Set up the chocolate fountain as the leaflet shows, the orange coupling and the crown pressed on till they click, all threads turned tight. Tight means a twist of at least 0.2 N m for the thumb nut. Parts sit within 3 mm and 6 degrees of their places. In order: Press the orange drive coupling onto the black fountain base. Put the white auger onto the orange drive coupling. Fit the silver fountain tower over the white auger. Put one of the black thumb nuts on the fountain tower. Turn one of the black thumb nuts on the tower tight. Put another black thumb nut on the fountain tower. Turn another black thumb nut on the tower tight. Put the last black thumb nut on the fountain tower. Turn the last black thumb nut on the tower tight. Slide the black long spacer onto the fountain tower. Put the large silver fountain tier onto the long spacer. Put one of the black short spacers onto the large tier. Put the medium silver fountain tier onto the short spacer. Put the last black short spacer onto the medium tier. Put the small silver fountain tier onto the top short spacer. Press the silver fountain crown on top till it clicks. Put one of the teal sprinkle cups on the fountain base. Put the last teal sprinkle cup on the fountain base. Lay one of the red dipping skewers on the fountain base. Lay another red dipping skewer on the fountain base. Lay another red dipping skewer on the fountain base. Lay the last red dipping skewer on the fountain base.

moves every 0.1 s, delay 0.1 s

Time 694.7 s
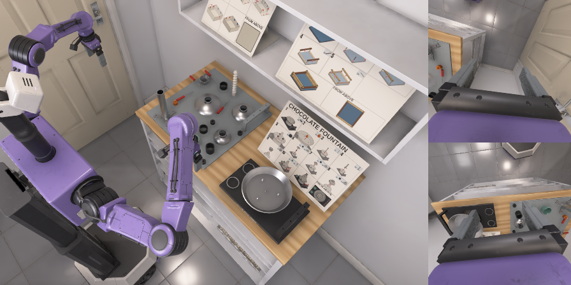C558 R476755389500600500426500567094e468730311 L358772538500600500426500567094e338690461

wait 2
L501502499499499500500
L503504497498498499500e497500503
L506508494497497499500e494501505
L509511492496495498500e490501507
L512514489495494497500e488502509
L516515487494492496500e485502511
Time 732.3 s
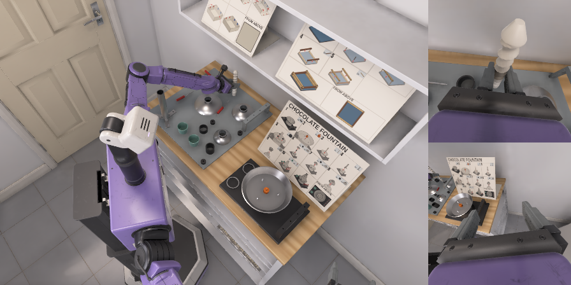C558 R598738289539553576589500454094e495727246 L530812537567553552561500421025e416752494

L510467463500507500500
L515467444500510500500
L519469430500513500500
L522470422500515500500
L522473419500518500500
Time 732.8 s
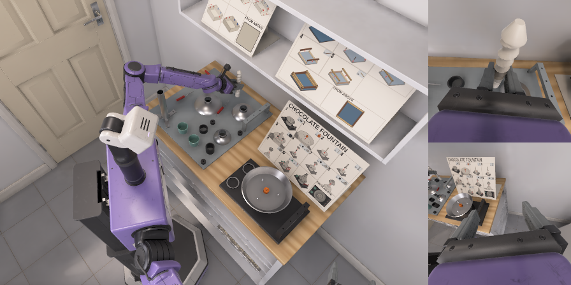C558 R598738289539553576589500454094e495727246 L534799522572553545553500415025e413751494

L521475417500521500500
L520477415500524500500
L518479413500528500500
L517481412500532500500
L515483411500536500500
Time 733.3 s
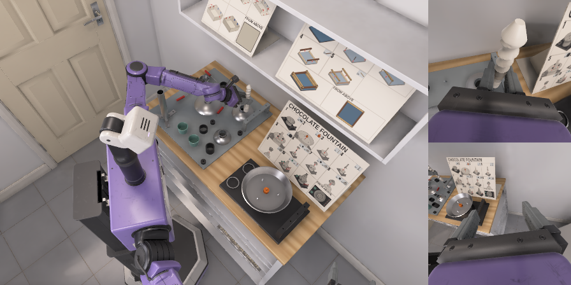C558 R598738289539553576589500454094e495727246 L543789487582553522526500403025e417751494

L514484411500539500500
Re500499500 L512485410499541500500e529506501
L511486410499543500500e536509500
L510487409499543500500
L509487410499543499500
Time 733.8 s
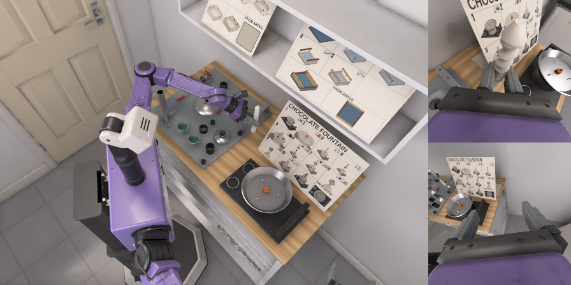C558 R598738289539553576589500454094e495727246 L549782450581554476471500404025e427753495

L509487410499541499500
L508488410499540499500
L508488410499537500500
L508490411500534500500e570510470
L507492414500530500500e567510464
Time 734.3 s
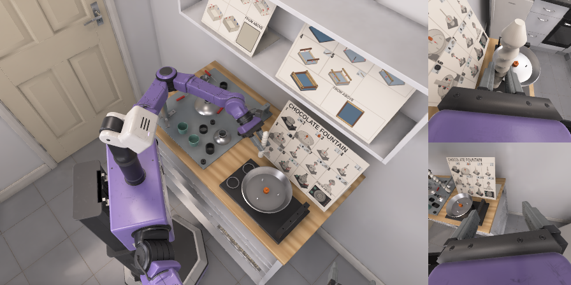C558 R598738289539553575589500454094e495727246 L553777412554553435423500436025e452757491

L506495421500526500500
L505501438499519499500
L504508457499513499500
L502515478
L501519492500503500500
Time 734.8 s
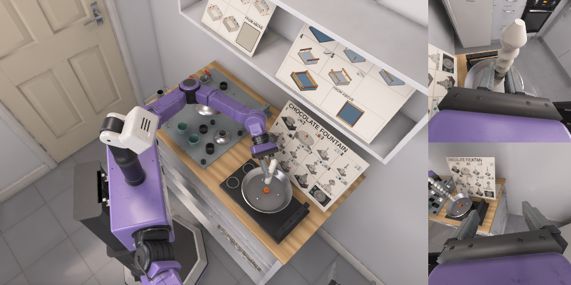C558 R598738289539553576589500454094e495727246 L556777381527553419405500469025e476761476

L500519499
L499517500
L500511500
hold
hold
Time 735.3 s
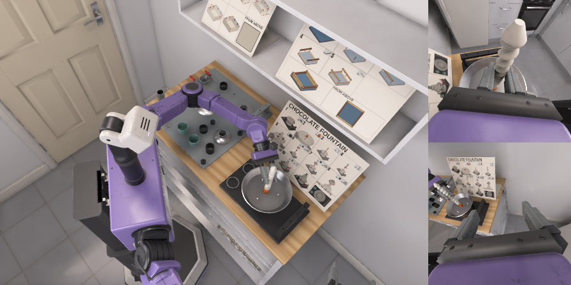C558 R598738289539553576589500454094e495727246 L556784380525553419405500470025e476763475

hold
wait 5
L499501500
L499502500
L499504500
L500504500
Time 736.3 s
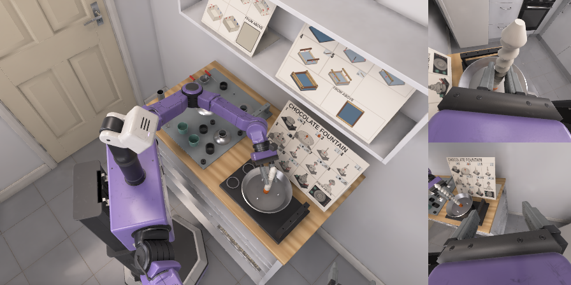C558 R598738289539553576589500454094e495727246 L556784380525553419405500470025e476764475

L500505500
L500504500
hold
hold
hold
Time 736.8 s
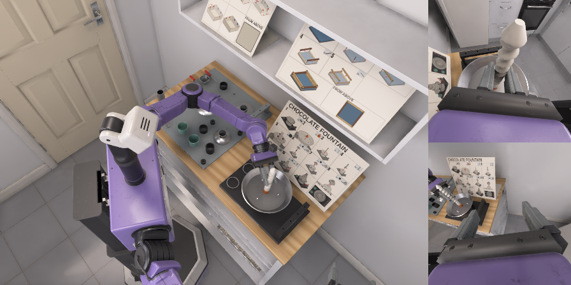C558 R598738289539553576589500454094e495727246 L556786380525553419405500470025e476764475

L500505500
L500508500
L500508500
hold
hold
hold
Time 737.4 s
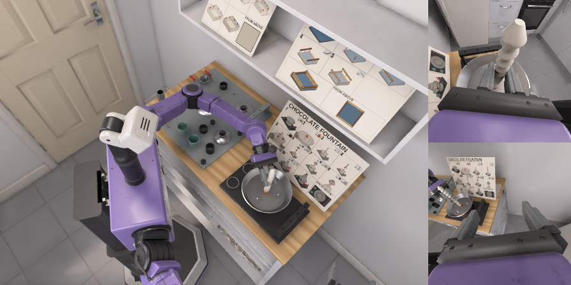C558 R598738289539553576589500454094e495727246 L556788380525553419405500470025e476765475

L499500500500500500510
hold
hold
hold
L499499502
L496492513
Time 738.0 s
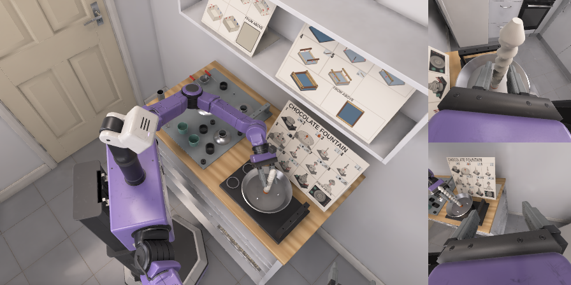C558 R598738289539553576589500454094e495727246 L556788380525553419405500470035e476765475

L492483527
L485474546501499501500
L478470561502499501506
L472471569504498501500
L469475570504498501500
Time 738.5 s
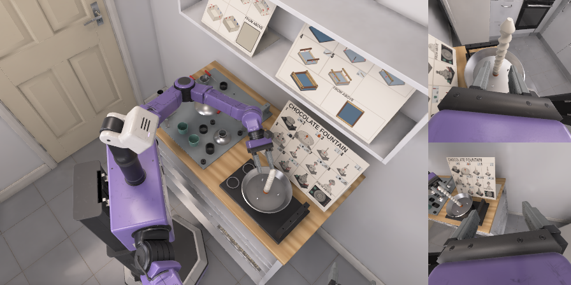C558 R598738289539553576589500455094e495727246 L551780395526554420405500469041e468762482

L465483568504497502500
L461490567504496502500
L455497568503495502500
L449502568502495501500
L446506568502495501500
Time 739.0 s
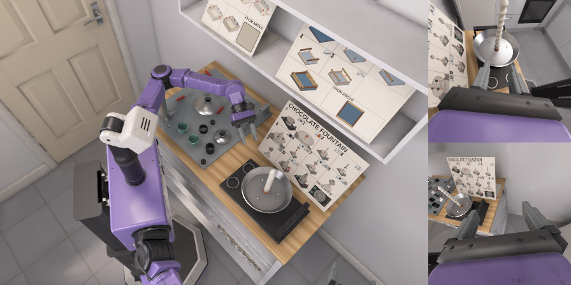C558 R598738289539553576589500455094e495727246 L533775427531559425407500462041e437754495

L444508567502495501500
L444510566501494502500
L444511565501494501500
L443512565500494501500e433479481
L442513565501494501500e439479477
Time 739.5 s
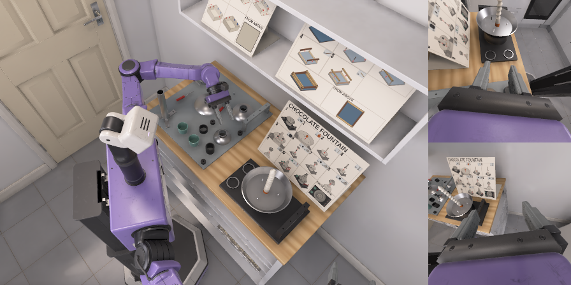C558 R598738289539553576589500455094e495727246 L509778454537560429411500454041e405746492

L442514565500493501500e447480475
L442515564500493501500e455484475
L442515563500493501500e462487476
L440515562500493501500e468489477
L439515561500493500500e475490480
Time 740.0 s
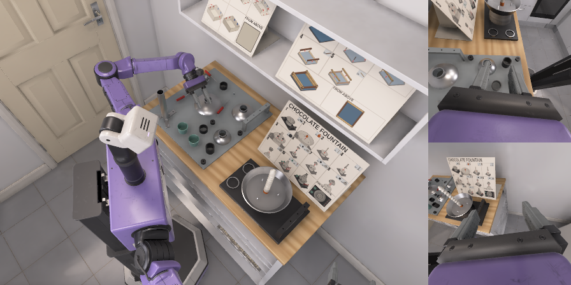C558 R598738289539553576589500454094e495727246 L485784481544560434417500444041e386739481

L438515560499493500500e480492483
L436515558499493499500e485493486
L435515555499493499500e489494489
L434515549498492499500
L436513540497492498500
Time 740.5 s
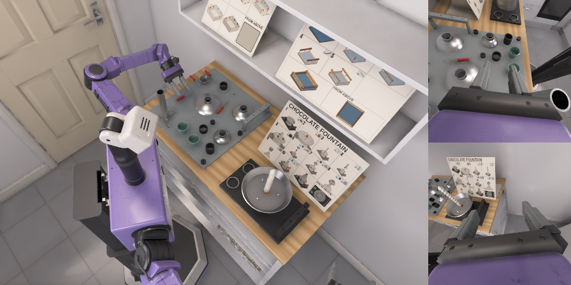C558 R598738289539553576589500454094e495727246 L461790502552558437423501437041e380737476

L442511527496493498500
L449509512496494496500e489499489
L452508495494495495500e484497482
L454508481493495494500e479497475
L461509475493495494500e479501475
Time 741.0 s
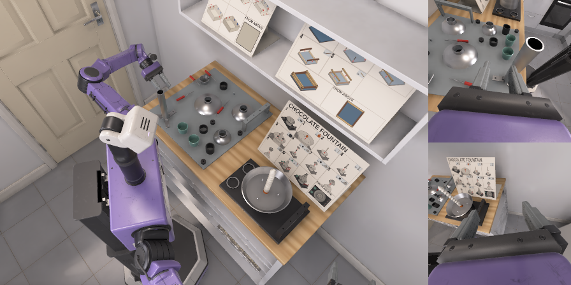C558 R598738289539553576589500454094e495727246 L436794508562550439430500429041e373736469

L471512475495496495500e483502479
L486514482497498496500
L497515488
hold
L502506498
